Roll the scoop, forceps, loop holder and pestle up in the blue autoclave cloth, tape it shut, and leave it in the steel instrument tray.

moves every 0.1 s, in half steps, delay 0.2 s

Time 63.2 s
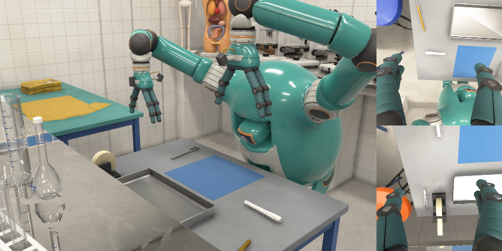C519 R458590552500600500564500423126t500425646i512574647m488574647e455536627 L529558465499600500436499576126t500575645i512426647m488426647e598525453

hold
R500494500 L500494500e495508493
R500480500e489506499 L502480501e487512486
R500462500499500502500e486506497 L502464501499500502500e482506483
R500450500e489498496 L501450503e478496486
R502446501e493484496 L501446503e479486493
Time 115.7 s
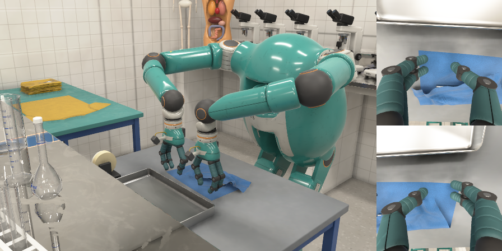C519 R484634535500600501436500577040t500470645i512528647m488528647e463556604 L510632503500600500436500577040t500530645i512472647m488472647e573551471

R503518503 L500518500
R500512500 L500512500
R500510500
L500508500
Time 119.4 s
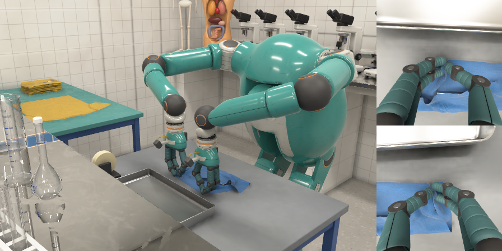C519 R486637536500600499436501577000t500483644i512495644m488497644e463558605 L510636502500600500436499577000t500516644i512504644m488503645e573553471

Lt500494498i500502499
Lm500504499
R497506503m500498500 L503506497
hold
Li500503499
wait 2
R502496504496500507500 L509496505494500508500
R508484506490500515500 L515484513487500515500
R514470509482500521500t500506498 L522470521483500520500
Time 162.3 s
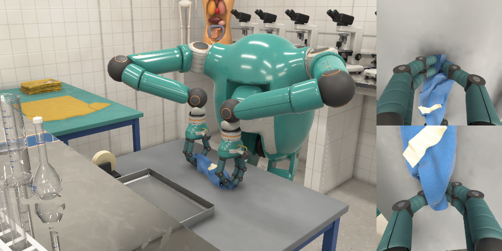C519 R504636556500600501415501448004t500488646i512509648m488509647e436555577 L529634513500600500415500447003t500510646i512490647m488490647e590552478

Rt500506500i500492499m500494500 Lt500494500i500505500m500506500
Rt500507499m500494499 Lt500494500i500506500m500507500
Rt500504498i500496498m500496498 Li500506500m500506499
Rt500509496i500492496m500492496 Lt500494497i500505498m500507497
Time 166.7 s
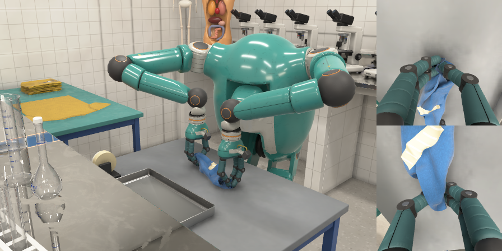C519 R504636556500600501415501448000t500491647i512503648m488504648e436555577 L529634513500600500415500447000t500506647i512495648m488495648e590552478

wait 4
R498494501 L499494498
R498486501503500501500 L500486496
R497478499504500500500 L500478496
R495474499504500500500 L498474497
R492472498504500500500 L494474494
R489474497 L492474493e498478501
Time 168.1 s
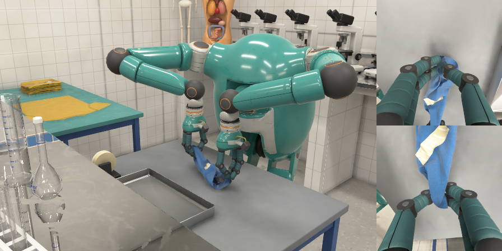C519 R501626555500600504415503448000t500491647i512503648m488504648e435547580 L527624511500600500415500447000t500506647i512495648m488495648e590545478

R495488496 L494488497
hold
hold
hold
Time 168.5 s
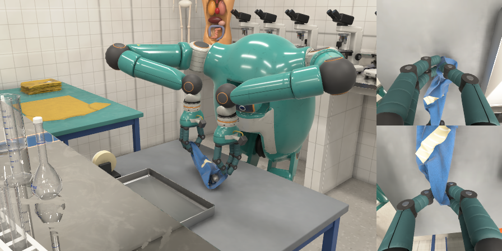C519 R499623554500600504415502448000t500491647i512503648m488504648e434545582 L526622510500600500415500448000t500506647i512495648m488495648e590544478

R500506500 L502508499
R500514500e499504498 L502514499
R500520500497500499500e502506496 L502522499
R501522502e499512498 L501524497
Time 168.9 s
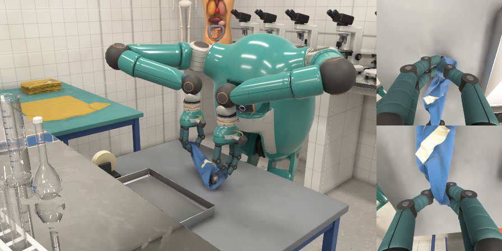C519 R499624554500600504415502448000t500491647i512503648m488504648e434545581 L526623510500600500415500448000t500506647i512495648m488495648e590545478

R499524503498500501500 L501526497
R500524500498502501500 L501524497
R500526500497502499500 L502524499
R500526500496502500500 L502524499i500511495m500513494
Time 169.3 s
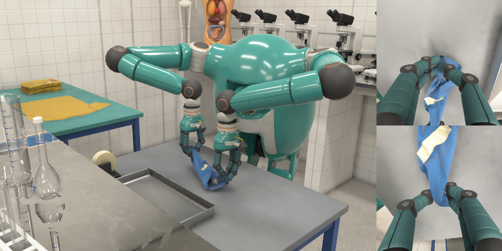C519 R499629554500600502414501448000t500491647i512503648m488504648e434548581 L526628509500600500415500448000t500506647i512495648m488495648e589548478

R500522500 L500516500t500498497i500498498m500500498
R500516500 L500508500t500524501i500475501m500476501
R500508500 L500504500t500540499i500460499m500461499
Lt500535500i500465500
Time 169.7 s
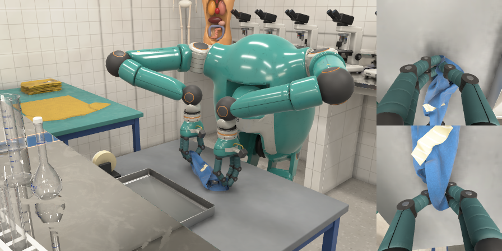C519 R499634554500600500414500449000t500491647i512503647m488504648e434552581 L526632509500600500415500447004t500510646i512489647m488490648e589551478

Lt500523497i500477498m500476497
Lt500510498
Lt500505499
Lm500498500
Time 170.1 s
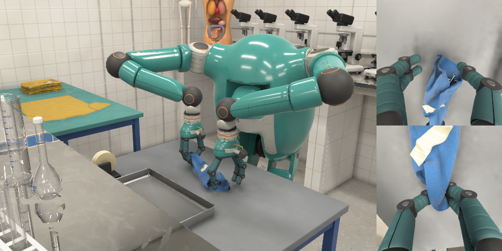C519 R499634554500600500414500449000t500491647i512503647m488504648e434552581 L526632509500600500415500447074t500546646i512455647m488455647e589551478

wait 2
L500498500
hold
L499498498
L499498498
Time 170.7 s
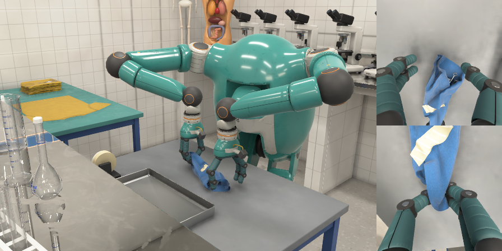C519 R499634554500600500414500449000t500491647i512503647m488504648e434552581 L526632509500600500415500448080t500549645i512452647m488452647e589551478

L500496500
hold
L500496500
hold
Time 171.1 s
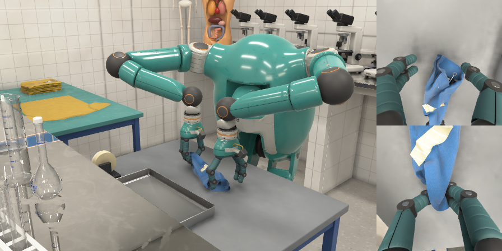C519 R499634554500600500414500449000t500491647i512503647m488504648e434552581 L526631509500600500415500448080t500549645i512452647m488452647e589550478

L500496500
hold
L500498500
L500498500
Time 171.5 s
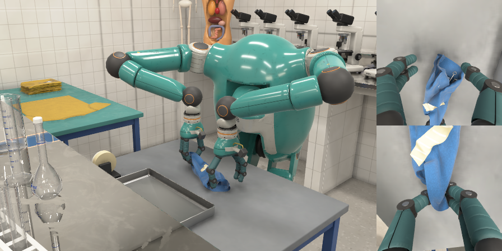C519 R499634554500600500414500449000t500491647i512503647m488504648e434552581 L526631509500600500415500448080t500549645i512452647m488452647e589550478

L500496500
hold
L499498498
L499498498
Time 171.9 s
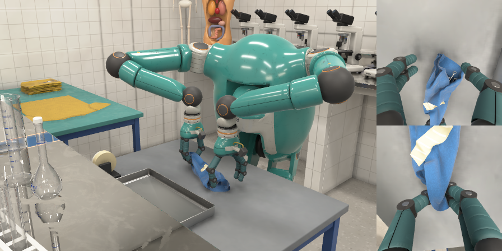C519 R499634554500600500414500449000t500491647i512503647m488504648e434552581 L526630509500600500415500447080t500549645i512452647m488452647e589550478

hold
hold
hold
L493492508503508501500t500502500i500498500m500498500
L486486515506518503500
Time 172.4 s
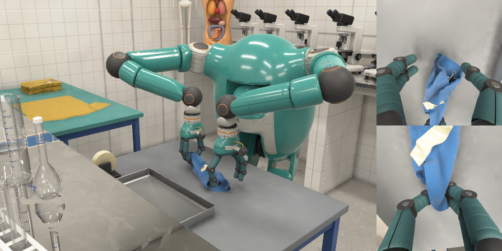C519 R499634554500600500414500449000t500491647i512503647m488504648e434552581 L526630509500600500415500447080t500549645i512452647m488452647e590549478

L478484522509526504500e489492504
L475488528512530505500
L471494533512532505500
L472502535514532504500
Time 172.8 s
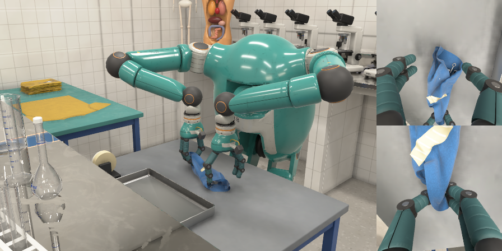C519 R499634554500600500414500449000t500491647i512503647m488504648e434552581 L522627514498600506407500463083t500551645i512450647m488450647e587548478

L474502531512528505500
L479504524509522504500
L487504514
hold
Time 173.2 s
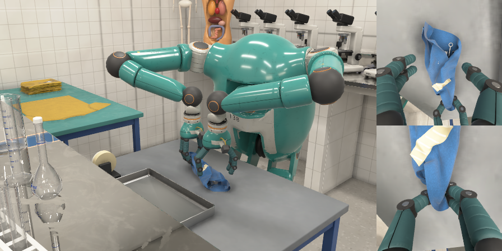C519 R499634554500600500414500449000t500491647i512503647m488504648e434552581 L516627520497599515401500483083t500551645i512450647m488450647e583552480

L500500500500500500500
hold
L500502500
L500512500
L503522501
